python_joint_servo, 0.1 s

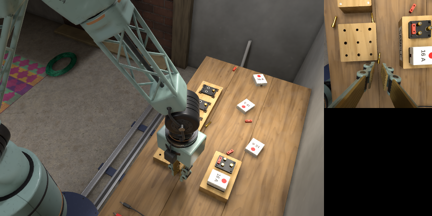R joints 62 27 124 4 28 -56, 328 -535 53, 4 -1 -100, -17 -99 0, 21. Torso joints 50. Base. Camera -80 -690 886, 58 32 -75, 48 -88 0
arm.servo_j([1.082, 0.467, 2.161, 0.076, 0.486, -0.976])
arm.gripper.move(0.021)
torso.move(0.050)
base.move(0.000, 0.000, 0.000)

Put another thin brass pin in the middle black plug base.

arm.servo_j([1.079, 0.473, 2.162, 0.074, 0.480, -0.974])
